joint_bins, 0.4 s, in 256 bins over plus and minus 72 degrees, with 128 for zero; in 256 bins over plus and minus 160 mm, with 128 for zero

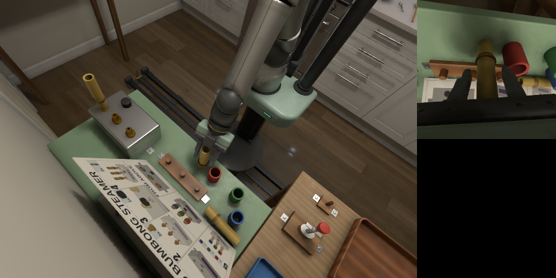R joints -5 18 5 130 2 4 -6, 511 79 74, 45 10 -89, -22 98 0, 50. Torso joints 510. Camera 759 230 713, -42 -26 -87, -68 73 11

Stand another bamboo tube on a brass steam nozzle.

131 128 131 128 129 128 127 0 128
